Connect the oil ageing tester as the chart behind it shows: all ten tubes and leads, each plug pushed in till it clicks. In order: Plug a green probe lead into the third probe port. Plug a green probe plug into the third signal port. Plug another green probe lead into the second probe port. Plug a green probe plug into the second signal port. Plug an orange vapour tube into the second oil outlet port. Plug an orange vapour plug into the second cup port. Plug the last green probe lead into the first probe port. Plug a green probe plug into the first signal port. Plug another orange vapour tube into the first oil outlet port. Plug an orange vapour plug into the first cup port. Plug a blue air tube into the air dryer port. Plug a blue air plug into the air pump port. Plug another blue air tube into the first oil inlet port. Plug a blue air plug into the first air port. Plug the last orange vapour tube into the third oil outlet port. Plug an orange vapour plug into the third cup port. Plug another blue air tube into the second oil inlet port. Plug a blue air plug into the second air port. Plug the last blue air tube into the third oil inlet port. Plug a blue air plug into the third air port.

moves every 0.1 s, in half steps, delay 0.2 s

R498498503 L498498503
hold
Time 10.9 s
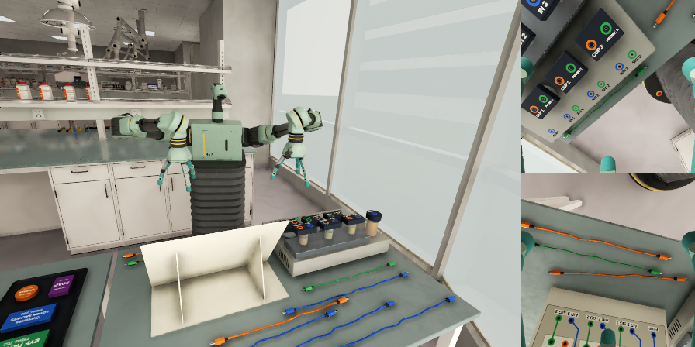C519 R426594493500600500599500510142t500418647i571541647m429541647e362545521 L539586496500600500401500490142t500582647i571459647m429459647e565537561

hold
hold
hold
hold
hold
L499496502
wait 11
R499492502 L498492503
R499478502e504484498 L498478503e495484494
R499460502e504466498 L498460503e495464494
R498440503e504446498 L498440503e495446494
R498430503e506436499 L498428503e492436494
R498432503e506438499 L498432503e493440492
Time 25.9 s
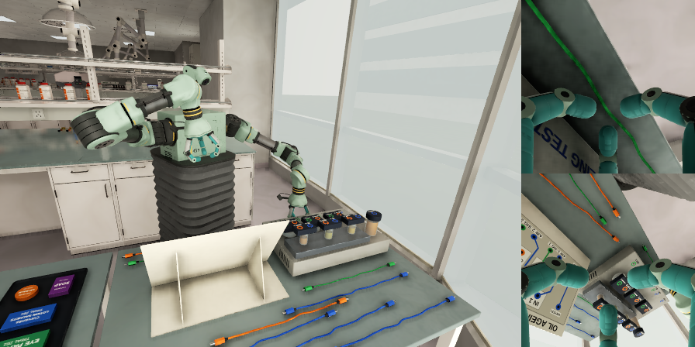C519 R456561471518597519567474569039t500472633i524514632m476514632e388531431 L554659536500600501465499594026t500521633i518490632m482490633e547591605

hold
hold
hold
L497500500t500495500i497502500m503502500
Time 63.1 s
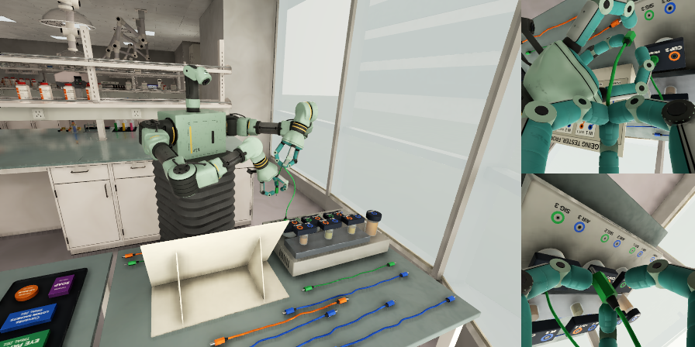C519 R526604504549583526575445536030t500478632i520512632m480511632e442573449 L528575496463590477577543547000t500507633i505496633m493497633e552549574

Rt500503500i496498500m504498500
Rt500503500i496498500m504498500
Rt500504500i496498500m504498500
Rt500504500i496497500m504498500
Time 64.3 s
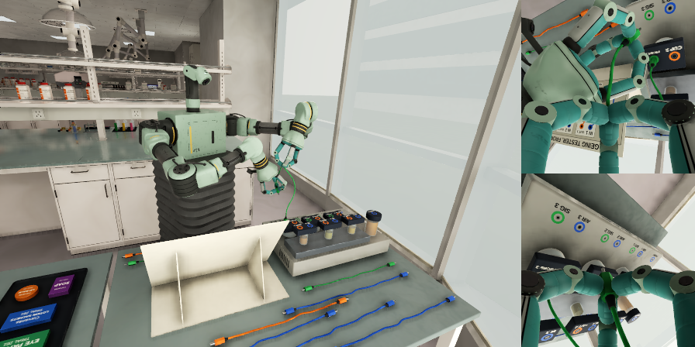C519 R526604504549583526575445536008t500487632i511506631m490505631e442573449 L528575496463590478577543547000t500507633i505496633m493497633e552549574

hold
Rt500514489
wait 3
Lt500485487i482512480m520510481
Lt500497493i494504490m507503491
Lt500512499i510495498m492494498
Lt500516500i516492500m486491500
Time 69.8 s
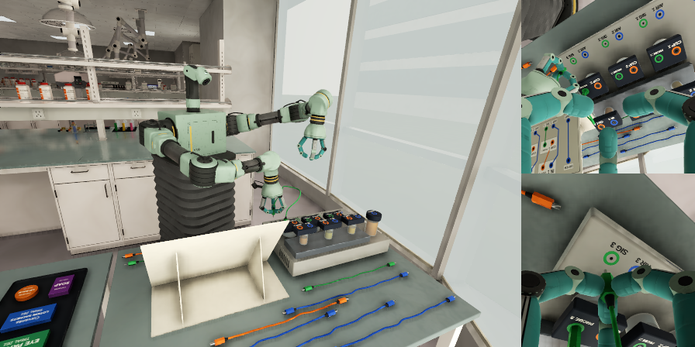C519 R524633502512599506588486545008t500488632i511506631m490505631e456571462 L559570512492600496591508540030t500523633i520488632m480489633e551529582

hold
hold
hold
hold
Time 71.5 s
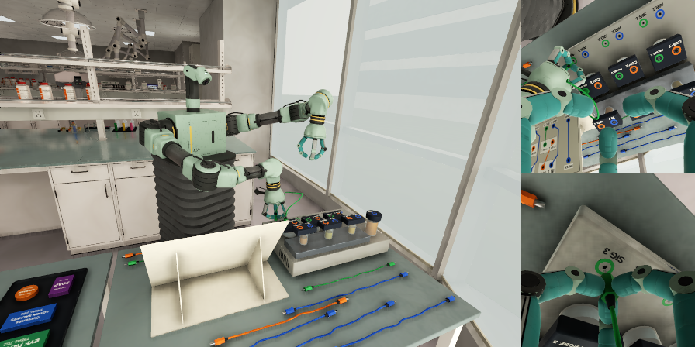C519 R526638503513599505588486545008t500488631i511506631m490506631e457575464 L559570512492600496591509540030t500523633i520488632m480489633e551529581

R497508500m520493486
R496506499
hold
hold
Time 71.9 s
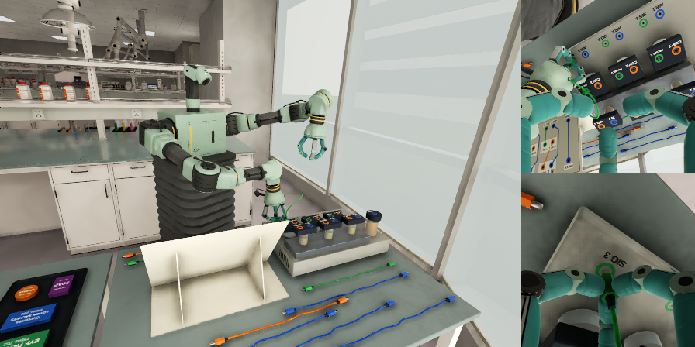C519 R526640503513599505588486545008t500488631i511506631m490506631e457576464 L559570512492600496591508540030t500523633i520488632m480489633e551529581

hold
R497510500
R497518500
R497524500
R496526499
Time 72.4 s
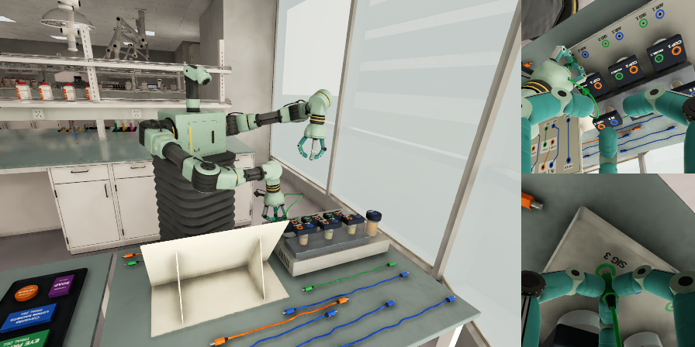C519 R526640503513599506588485545008t500488631i511506631m490506631e457577464 L559570512492600496591509540030t500523633i520488632m480489633e551529581

hold
hold
R497508500t500513491i480488483m519488483
R497500500
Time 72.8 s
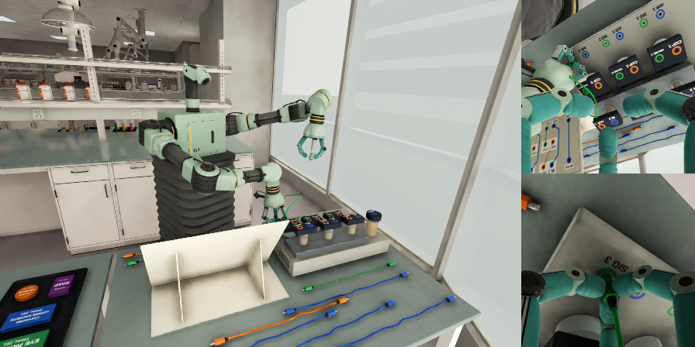C519 R525643503514599506588485545008t500488630i511507631m490507631e456578465 L559570512492600496591508540030t500523633i520488632m480489633e551529581

R497498500
hold
hold
Rt500511493i484491488m515491488
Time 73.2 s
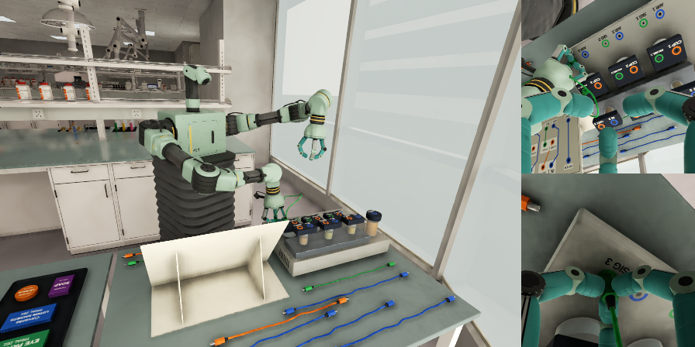C519 R526642503513599506588486545008t500488631i511506631m490506631e457578465 L559570512492600496591509540030t500523633i520488632m480489633e551529581

R497498500t500504497i494497496m506497496
Rt500499500i501500500m500501500
R496496499t500498500i502501500m499501500
R496492499t500496500i503502500m498502500
R496484499t500496500i503502500m497502500
R490468497500504500500t500496501i504503501m495503501
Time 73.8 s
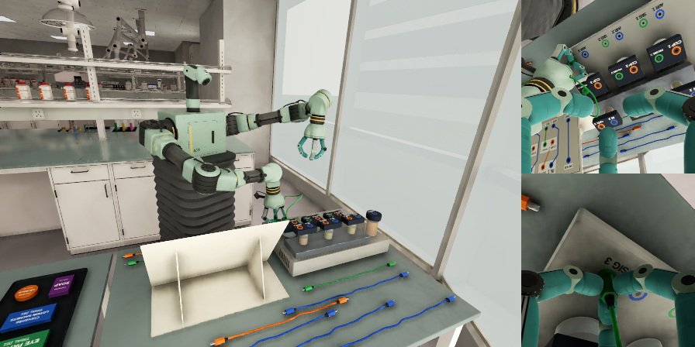C519 R526642503513599505588486545013t500485631i513507631m488507631e457578465 L559570512492600496591509540030t500523633i520488632m480489633e551529581

R482454494500510500500
R465446486500520500500t500498501
R451442478500532500500
R448436475500540500500e468500466
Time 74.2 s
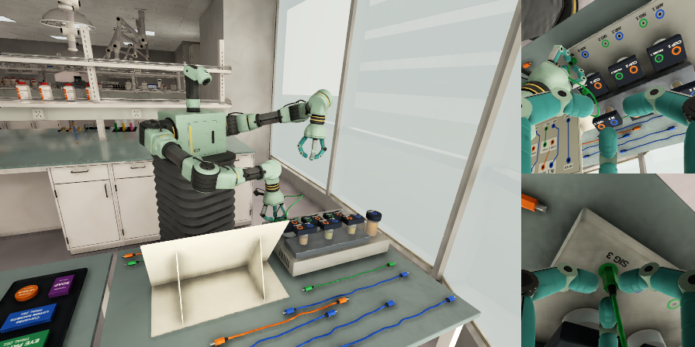C519 R523636502514599505591486539022t500481632i517510632m484510632e455575462 L559570512492600496591509540030t500523633i520488632m480489633e551529581

R455426480500544500500e475520480
R471410488500538500500e491514495
R484392495500530500500e508488503
R494376498500518500500
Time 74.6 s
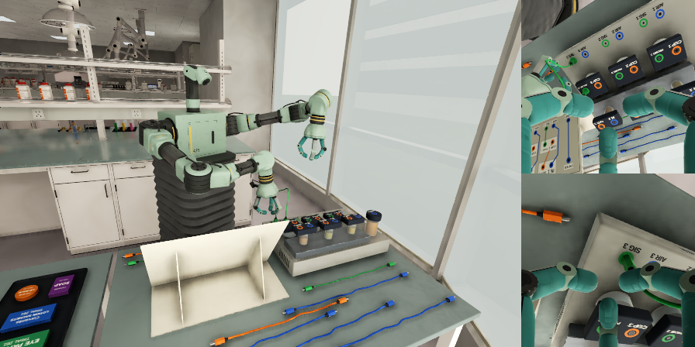C519 R517626498515599502597485520023t500481633i517510632m484510632e451575457 L559570512492600496591509540030t500523633i520488632m480489633e551529581

R496372502
R497390500
R496418502
R494452501
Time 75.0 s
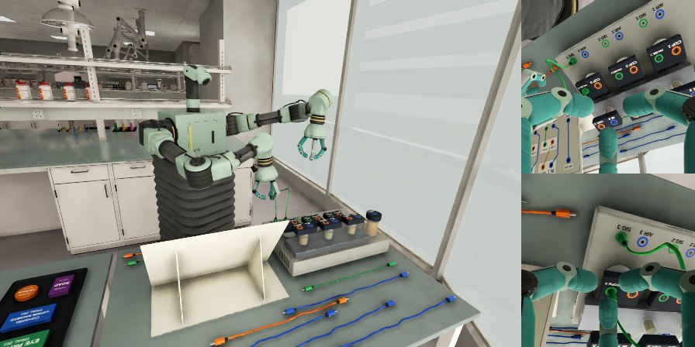C519 R516607498515599501598485512023t500481633i517510632m484510632e453566457 L559570512492600496591509540030t500523633i520488632m480489633e551529581

hold
hold
hold
hold
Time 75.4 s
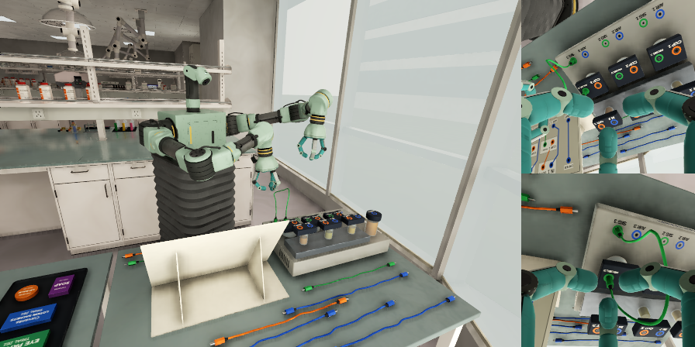C519 R516601498514599501598486512023t500481633i517510632m484510632e454562457 L559570512492600496591509540030t500523633i520488632m480489633e551529581

R497484500
R497466500500496500500
R497432500500492500500
R496404499501488498500
R488388496501484498500
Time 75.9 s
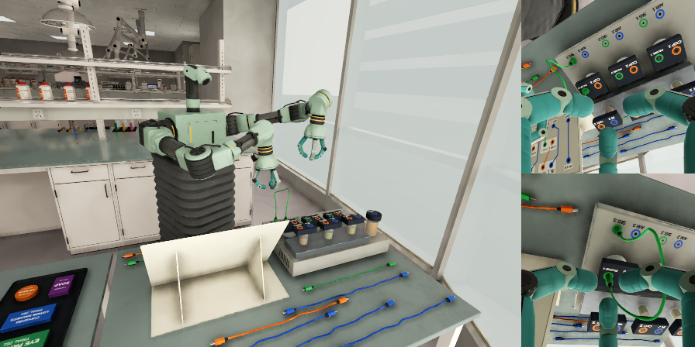C519 R516597498514599501598486514023t500481633i517510632m484510632e454559457 L559570512492600496591509540030t500523633i520488632m480489633e551529581

R477386490502482497500
R451406478502478497500
R424426467504474495500
R400448456504470495500
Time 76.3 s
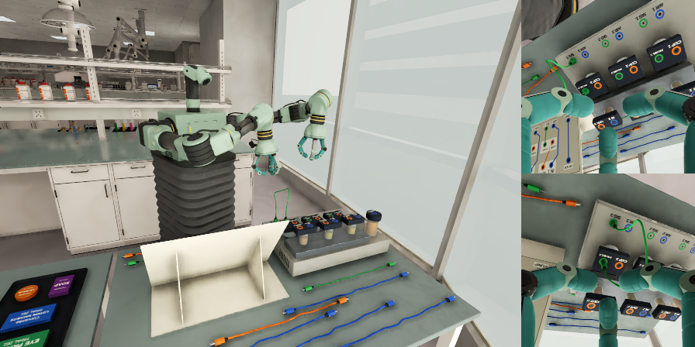C519 R512578496516599504596484524023t500481633i517510632m484510632e453546455 L559570512492600496591509540030t500523633i520488632m480489633e551529581

R388460449504468495500
R382466447502468497500
R380468446502468497500
R379468447502468497500
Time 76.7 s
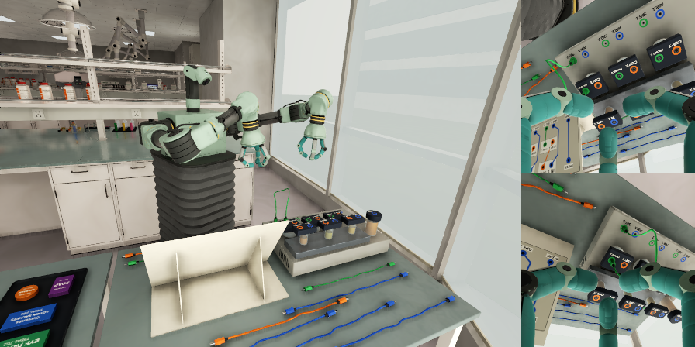C519 R498572489518598508590481538023t500481633i517510632m484510632e439544444 L559570512492600496591509540030t500523633i520488632m480489633e551529581

R379468447504468495500
R381468449504466495500
R381470449504466495500
R383470448502468497500
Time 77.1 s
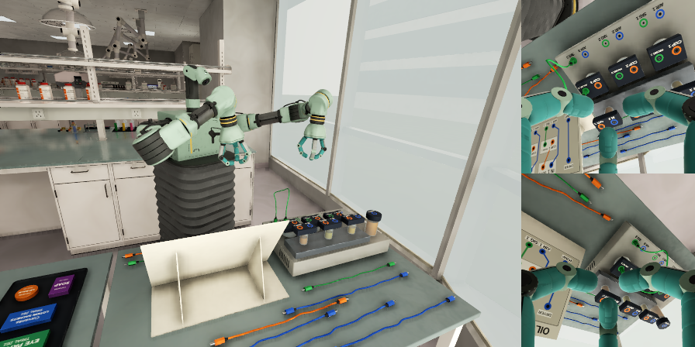C519 R479568481519597513581477553023t500481633i517510632m484510632e420543435 L559570512492600496591509540030t500523633i520488632m480489633e551529582

R391470451502470497500e384498477
R411476462501476498500
R435482473501482498500
R463490486
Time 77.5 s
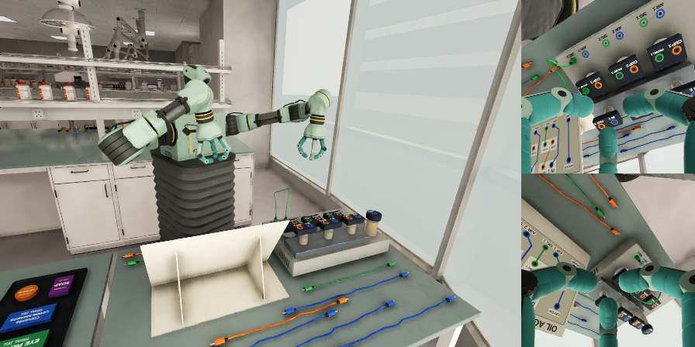C519 R460563472519597517570475567023t500481633i517510632m484510632e400543430 L559570512492600496591508540030t500523633i520488632m480489633e551529581

hold
hold
hold
hold
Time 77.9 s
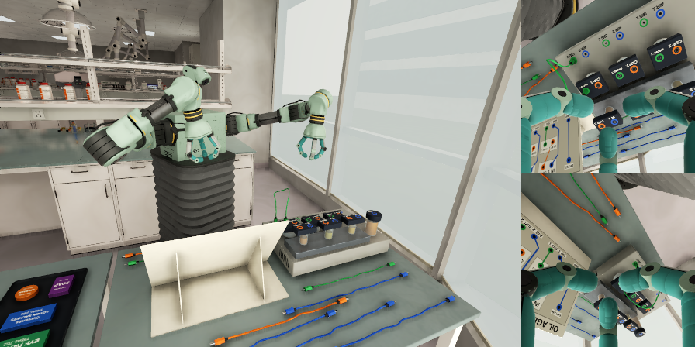C519 R457562471518597518568474569023t500481633i517510632m484510632e395542430 L559570512492600496591508540030t500523633i520488632m480489633e551529581

hold
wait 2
R499498504
hold
hold
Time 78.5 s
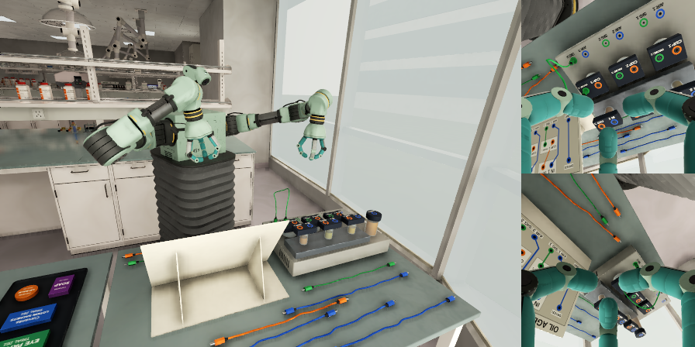C519 R457562471518597518568474569023t500481633i517510632m484510632e395542430 L559570512492600496591508540030t500523633i520488632m480489633e551529581

hold
hold
B501502500
B504507502
B508515504
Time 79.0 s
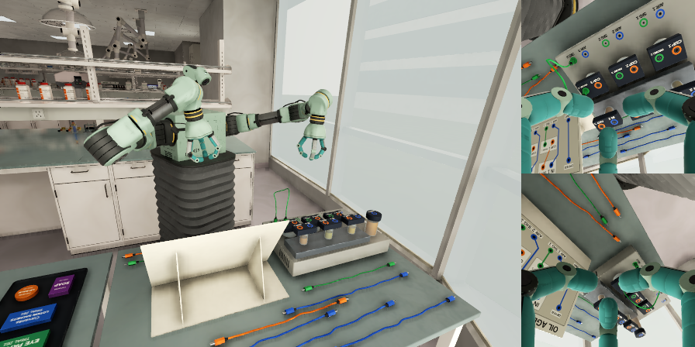C519 R457562471518597518568474569023t500481633i517510632m484510632e396542430 L559570512492600496591508540030t500523633i520488632m480489633e552529581

B512523507
B517531509
B521539511
B524546513
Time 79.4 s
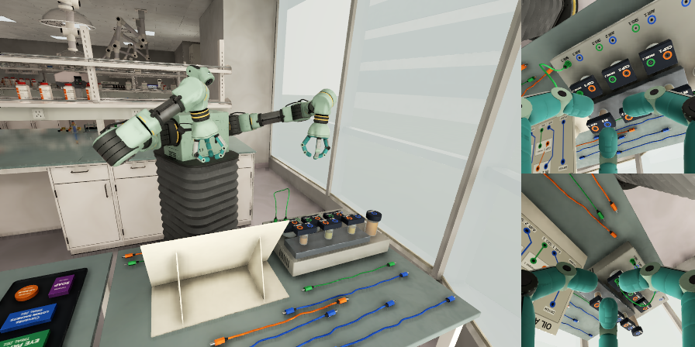C519 R467562474518597519566474570023t500481633i517510632m484510632e408542432 L568570516493600496591508541030t500523633i520488632m480489633e560529587

B527552515
B530557516
L496496505500500500500 B532561517
B533564518
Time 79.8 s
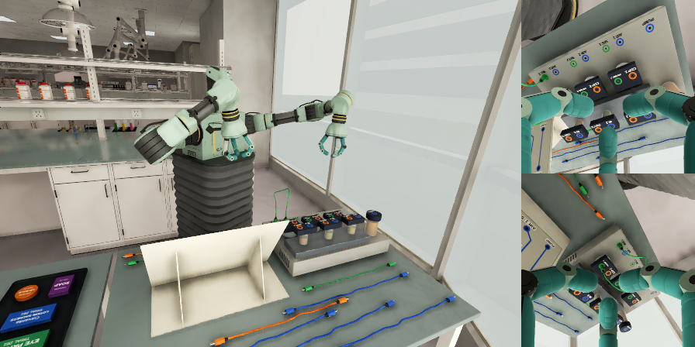C519 R496562485517597519563474573023t500481633i517510632m484510632e434542439 L595570532493600496589508545030t500523633i520488632m480489633e581529599

B534566519
B535568519
B535568520
L498498503 B534567519
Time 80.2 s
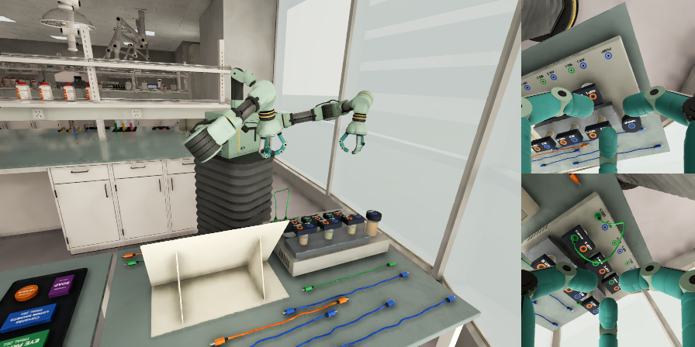C519 R525562497516597520560474576023t500481633i517510632m484510632e468542450 L622570549493600496586508550030t500523633i520488632m480489633e607529617

B533564519
B532561517
B530556516
B527551514
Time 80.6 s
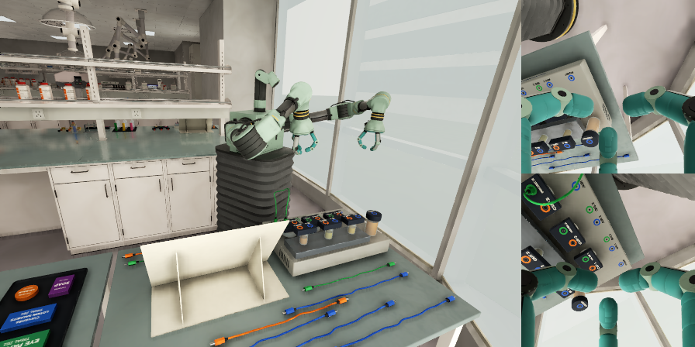C519 R560562515515597521555475579023t500481633i517510632m484510632e502542462 L653570572493600495583509554030t500523633i520488632m480489633e631529637

B524546513
B520539511
B517532509
B513523507
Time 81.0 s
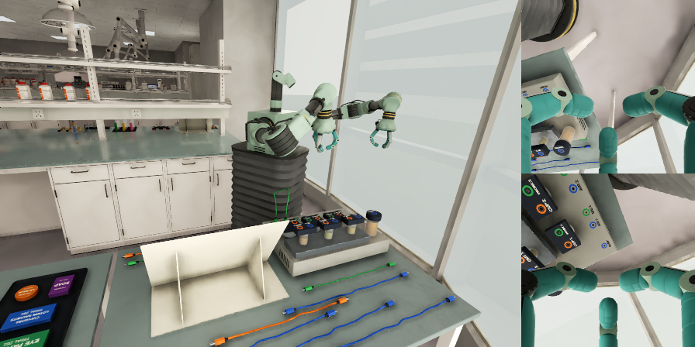C519 R578562525514597521553475581023t500481633i517510632m484510632e526542472 L670570585493600495582509557030t500523633i520488632m480489633e649529651

B508515505
B503507502
hold
hold
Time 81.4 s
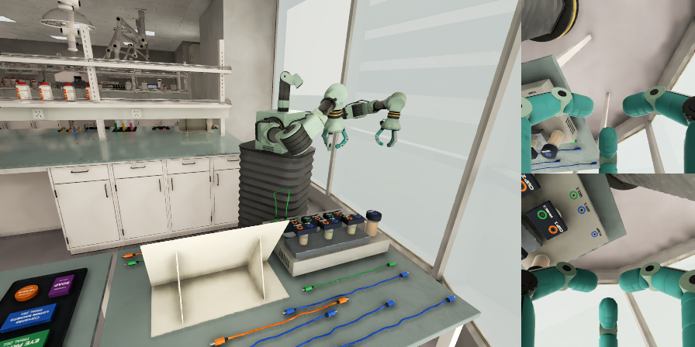C519 R587562530513597521552475582023t500481633i517510632m484510632e534542476 L678570591493600495581509558030t500523633i520488632m480489633e655529657

hold
hold
hold
R500504490497496500500t500498500i501501500m498501500
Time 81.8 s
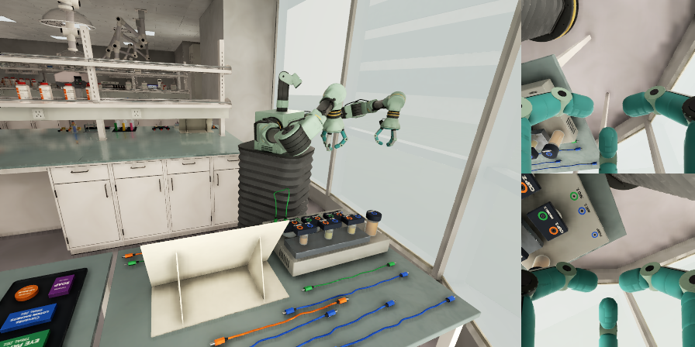C519 R585562529514597522552474582023t500481633i517510632m484510632e535542476 L677570590493600495581508558030t500523633i520488632m480489633e655529657

R495514474494490501500
R491528443490480500500
R491542417486472502500
R490554394483466502500
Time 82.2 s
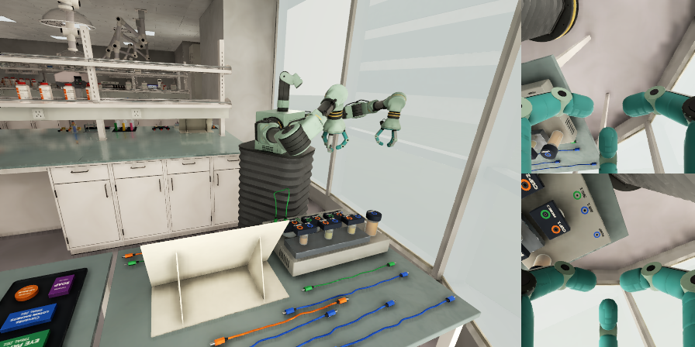C519 R586564526512597520548477584026t500479633i518511632m482511632e532542475 L677570591493600495581508558030t500523633i520488632m480489633e655529657

R491560384480462503500
R490564381480460503500
R490564381479458501500
R490564381479458501500
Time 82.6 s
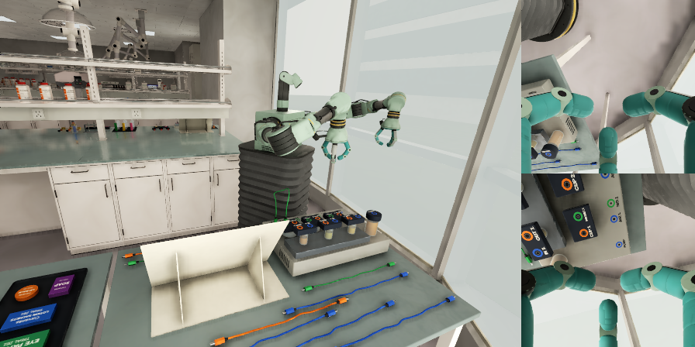C519 R585574508508599513530485594026t500479633i518511632m482511632e521543473 L677570590493600495581508558030t500523633i520488632m480489633e655529657

R490562381479458501500
R490562381478458503500
R491562380478460503500
R491564380478460503500
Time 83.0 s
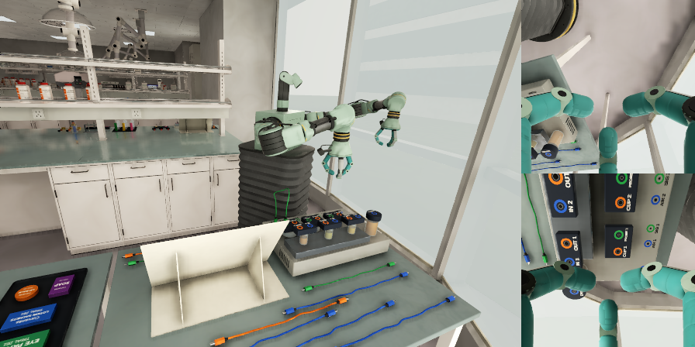C519 R583586486505600502505497600026t500479633i518511632m482511632e513544472 L677570590493600495581508558030t500523633i520488632m480489633e655529657

R490564381479460501500
R489564383479458501500
R489566386480460503500
R490574394482466501500
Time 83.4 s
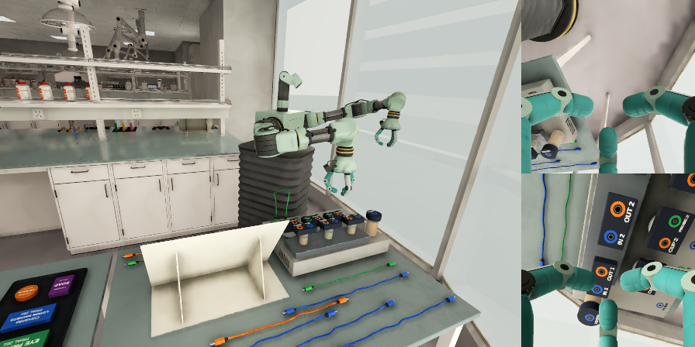C519 R582597466504600492482508598026t500479633i518511632m482511632e510546472 L677570590493600495581508558030t500523633i520488632m480489633e655529657

R493586411486474502500
R494604430
R494616445494492501500
R495626454
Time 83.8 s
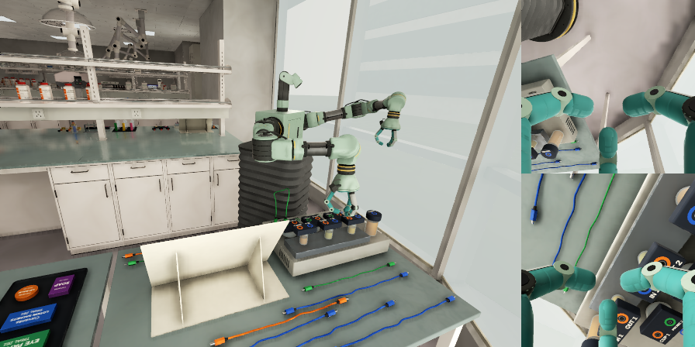C519 R581611451504599486469514594026t500479633i518511632m482511632e508552472 L677570590493600495581508558030t500523633i520488632m480489633e655529657

R496628459
R496626462
R495618464
R495594471
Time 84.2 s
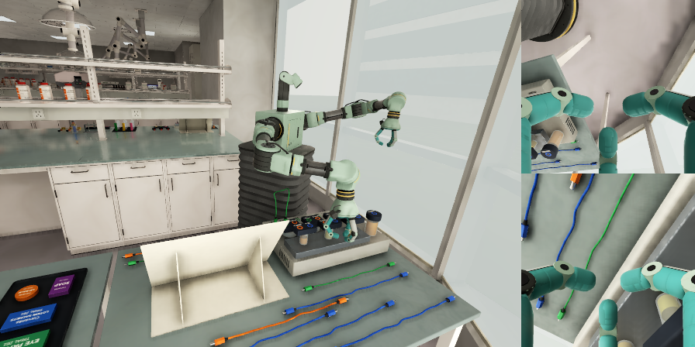C519 R581632444504599486468515594026t500479633i518511632m482511632e510561473 L677570590493600495581508558030t500523633i520488632m480489633e655529657

R496568479
R497536490
hold
hold
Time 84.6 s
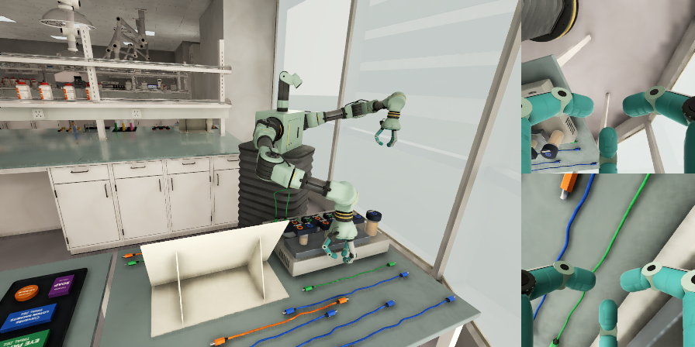C519 R580644440505599486468515594026t500479633i518511632m482511632e513568474 L677570590493600495581508558030t500523633i520488632m480489633e655529657

R500498503
hold
hold
R500506500
R500520497498496499500
